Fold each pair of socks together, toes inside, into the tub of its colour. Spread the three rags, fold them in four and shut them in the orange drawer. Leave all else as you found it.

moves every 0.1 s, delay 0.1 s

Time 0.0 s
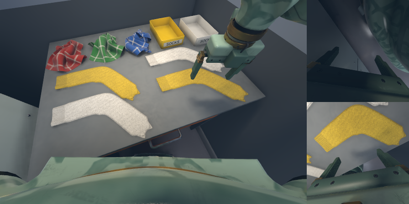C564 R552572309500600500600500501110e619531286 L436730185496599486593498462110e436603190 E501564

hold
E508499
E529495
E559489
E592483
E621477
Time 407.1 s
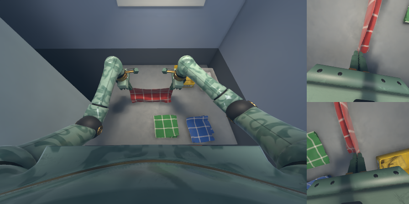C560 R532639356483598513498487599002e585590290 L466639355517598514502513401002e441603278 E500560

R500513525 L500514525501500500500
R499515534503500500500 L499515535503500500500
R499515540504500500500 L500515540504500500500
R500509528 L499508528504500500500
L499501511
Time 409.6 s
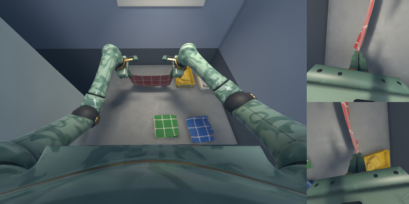C560 R531625373482593533499466594002e582585296 L466625372517593534502534406002e439596287 E500560

hold
hold
hold
hold
hold
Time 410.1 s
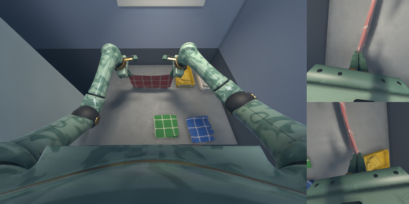C560 R531625373482593533499466594002e583585296 L466625372517593534502534406002e439596286 E500560

hold
hold
hold
hold
hold
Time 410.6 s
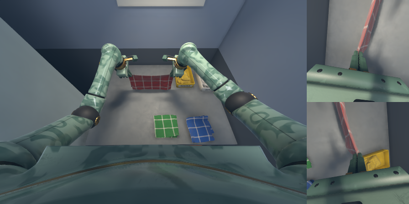C560 R531625373482593533499466594002e583585296 L466625372517593534502534406002e439596286 E500560

hold
hold
hold
hold
hold
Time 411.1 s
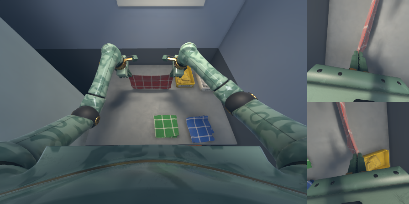C560 R531625373482593533499466594002e583585296 L466625372517593534502534406002e439596286 E500560

hold
hold
hold
hold
hold
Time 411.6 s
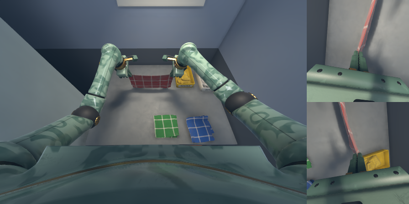C560 R531625373482593533499466594002e583585296 L466625372517593534502534406002e439596286 E500560

hold
hold
hold
hold
hold
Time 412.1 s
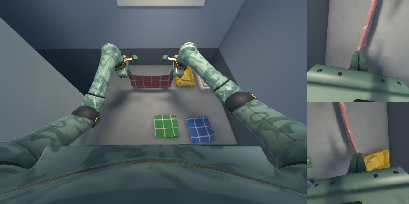C560 R531625373482593533499466594002e583585296 L466625372517593534502534406002e439596286 E500560

hold
hold
hold
hold
hold
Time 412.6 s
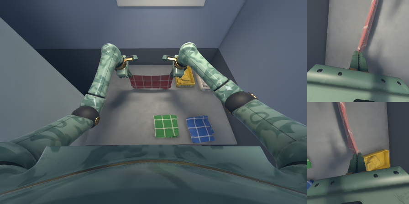C560 R531625373482593533499466594002e583585296 L466625372517593534502534406002e439596286 E500560

hold
hold
hold
hold
hold
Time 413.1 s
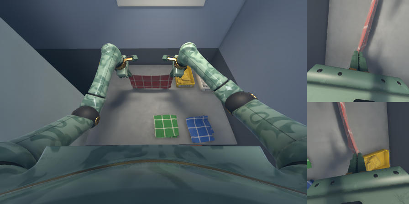C560 R531625373482593533499466594002e583585296 L466625372517593534502534406002e439596286 E500560

hold
hold
hold
hold
hold
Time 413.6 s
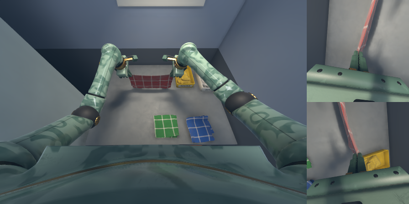C560 R531625373482593533499466594002e583585296 L466625372517593534502534406002e439596286 E500560

hold
R500511493503500500500 L500511492503500500500
R500522485505500500500 L500522484505500500500
R500524476505500500500 L501524476505500500500
R501519473505500500500 L501519473504500500500
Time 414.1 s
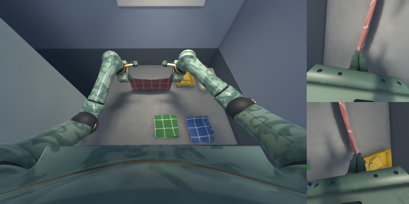C560 R531631369482591537499462593002e585588292 L466631368517591538502538407002e437600281 E500560

R500517474504499500500 L500517474504500500500e494518469
R500514478503499500500 L500515478504500500500e495514473
R500514480503500500500 L500515480504500500500e494512475
R500515480504500500500 L500515481503500500500e493510476
R500518478505500500500 L500518478504500500500e492510472
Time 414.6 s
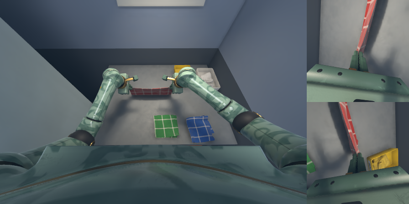C560 R531639357482588543498456590002e592595281 L466640356516588544502545410002e434609266 E500560

R500522475505500500500 L500521474506500500500
R501525471506500500500 L500525471506500500500
R500526470506500500500 L501526470506500500500
R500517479 L501517480
L500506493
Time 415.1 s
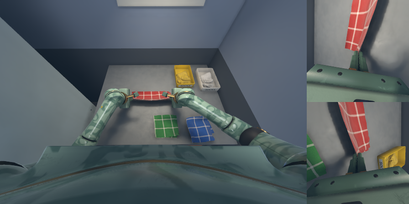C560 R532651343482584551498448585002e597602268 L466652342516584552502553415002e428613249 E500560

R500501500500500500500
hold
hold
L500499499
hold
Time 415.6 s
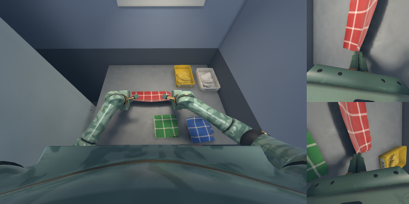C560 R532652342482584552499447585002e597602267 L466652341516584552502553415002e428614247 E500560

R500500500
hold
hold
R500508491502500500500 L500508491502500500500
R500516483504500500500 L500516483504500500500
R500517479505500500500 L500517479506500500500
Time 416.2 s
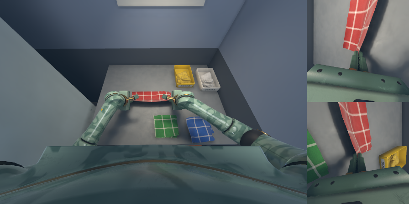C560 R532653341482583552499447585002e597603265 L466654340516583553502553415002e427614245 E500560

R500514480505500500500 L500514480505500500500
R500512482504500500500 L500512482504501500500
R500510483503500500500 L500510483503500500500
R500507486503500500500 L500507486503500500500
R500505488503499500510 L500505489502500500510
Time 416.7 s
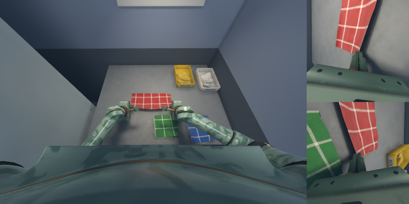C560 R532661331482579558499440580002e599605255 L466661330516579559502560420002e424614233 E500560

R500502493501499500507 L500502493501500500507
R500501497500500500505 L500501497500500500510
R501499500 L500500499
R500499500500500500514 L500499499500500500508
R500498499 L500498498
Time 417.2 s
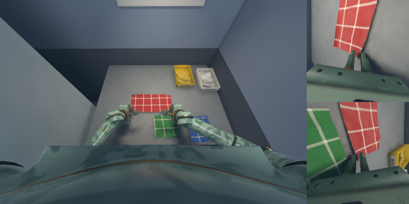C560 R532662328482578560499439579012e600606252 L467663327517578561502561421017e424613230 E500560

R500497496500500500518 L500497497500500500504
R500493487498500500500 L500493488498500500500
R500490479496500500505 L500489479496500500505e501498484
R500487479494500500500 L500486479494500500500
R500485485492500500505 L500485485492500500506
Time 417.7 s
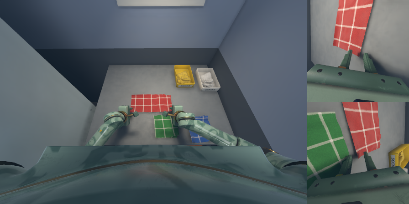C560 R532660323482579558498441581035e602605250 L467660322517579558501559419034e423613225 E500560

R500483491490500500500 L500483491490500500500
R500482495491500500500 L500483495491500500500
R500488497494500500500 L501488498494500500500
R500495499 L501495499
hold
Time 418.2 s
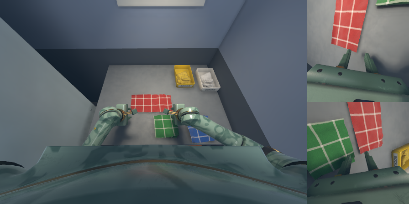C560 R532652318481587546498453588040e603604252 L467652317517587547501547412040e426613226 E500560

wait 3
L499500500
hold
hold
L500500500
hold
R500500501500499499500
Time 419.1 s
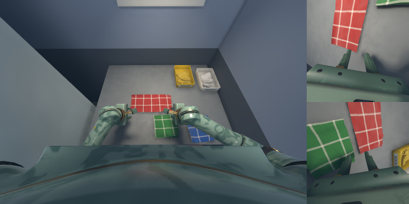C560 R532652318482587546498453588040e603604252 L466652317517587546502547412040e426614227 E500560

R501500509498495497500
R501499517496490495503
R501498522495487495500
R501498522495485495500
R502498521495485495500
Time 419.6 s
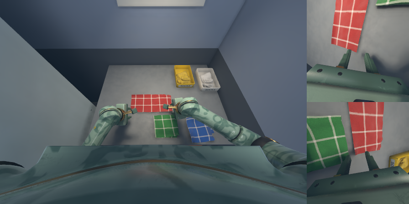C560 R532652325481590538482459589043e602602260 L467652317517587546502547412040e426614227 E500560

R502498520495486494504
R502498521495486494500
R502498521496486495500
R502498521496486495500
R502498521495486494503
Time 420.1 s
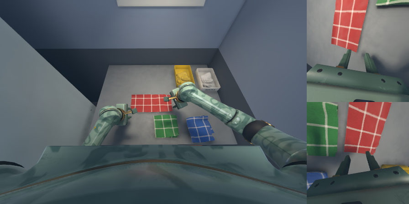C560 R533651336482595526455469583047e599597273 L467652317517587546502547412040e426614227 E500560

R502498521495486494500
R503498521495487495500
R503498521495486494500
R502498521496486494504
R503498521496486494500
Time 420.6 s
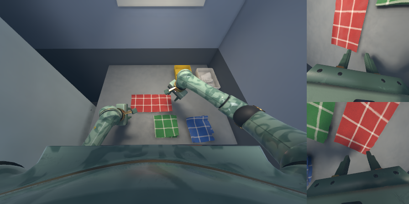C560 R534650348488598513431482571055e592592286 L466652317517587546502547412040e426614227 E500560

R503497521495486495500
R503497521495486495500
R503498519496488495500
R502498511498492496500
hold
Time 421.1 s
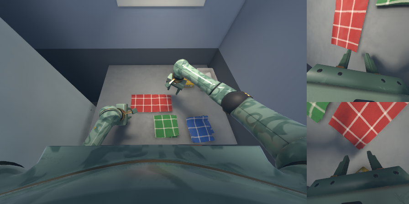C560 R536649358495600503415494553054e580585296 L467652317517587546502547412040e426614227 E500560

hold
hold
R500500500 B500500501
B499497508
B497491522
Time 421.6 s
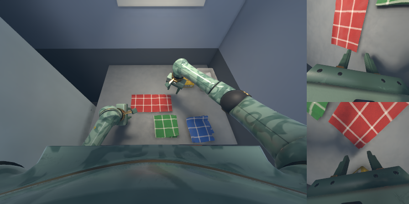C560 R536649359496600503415495552054e579584297 L467652317517587546502547412040e426614227 E500560

B494485538
B492480552
B491476563
B491473569
B490472572
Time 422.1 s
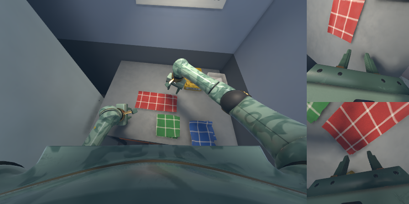C560 R536649359496600503415495552054e579584296 L467652317517587546502547412040e425614230 E500560

B490472572
B491473568
B492477559
B494482546
B495488532
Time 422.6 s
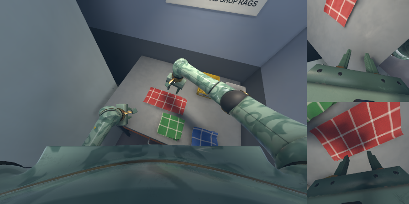C560 R536649359496600503415495552054e579584297 L466652317517587547502547412040e424614229 E500560

B497494516
hold
hold
hold
hold
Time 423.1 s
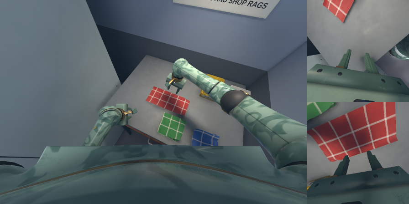C560 R536649359496600503415495552054e579584297 L467652317517587546502547412040e426614227 E500560

hold
hold
L504500501499499499500
L513502503498497496500e504502508
L524503505496493492500e505502515
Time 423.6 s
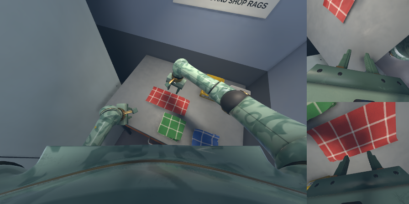C560 R536649359496600503415495552054e579584297 L468652318517587546503546411040e426614227 E500560

L534504506494490489500e508503522
L544504508491488487500e512503529
L551503509489486486500e515501535
L555502508488485486500e517499539
L557501507486483487500e518496543
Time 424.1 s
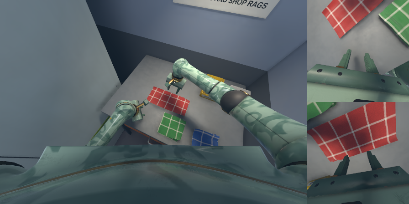C560 R536649359496600504415495552054e579584297 L489655322527588538531529409040e432615240 E500560

L555501506485481489500e519493546
L549500506485480492500e519489546
L544500506486479495500e520486546
L535500506489479498500e519483543
L526500508491478501500e517480540
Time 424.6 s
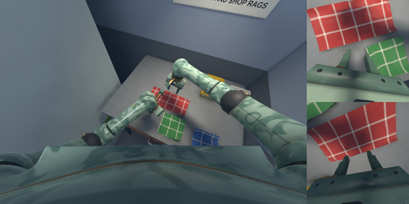C560 R536649359496600503415495552054e579584297 L515655326529592526564501423040e442611263 E500560

L517500510493479502500e516480535
L511499511495481503500e514481530
L506499511497483503500e512482525
L502498511499486503500e509485519
L500498508500490502500e506489513
